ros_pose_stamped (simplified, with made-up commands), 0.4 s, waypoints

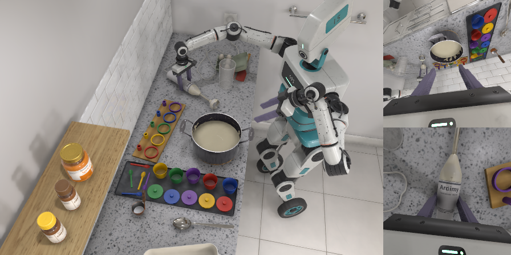R 593 -373 930, -5 9 -99, 86 52 0, 58. L 402 206 1257, 52 -43 -74, 64 77 0, 75. Base. Camera 924 1051 2320, -16 -61 -77, -97 26 -1
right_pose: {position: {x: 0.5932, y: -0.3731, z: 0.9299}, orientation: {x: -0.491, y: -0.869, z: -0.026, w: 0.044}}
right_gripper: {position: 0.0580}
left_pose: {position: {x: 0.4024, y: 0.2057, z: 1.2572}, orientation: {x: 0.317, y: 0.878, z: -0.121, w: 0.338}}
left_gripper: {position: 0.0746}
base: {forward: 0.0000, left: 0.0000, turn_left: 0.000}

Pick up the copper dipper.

right_pose: {position: {x: 0.5926, y: -0.3721, z: 0.9315}, orientation: {x: -0.495, y: -0.867, z: -0.026, w: 0.044}}
right_gripper: {position: 0.0849}
left_pose: {position: {x: 0.4017, y: 0.2063, z: 1.2573}, orientation: {x: 0.317, y: 0.878, z: -0.121, w: 0.338}}
base: {forward: -0.0001, left: 0.0000, turn_left: 0.000}
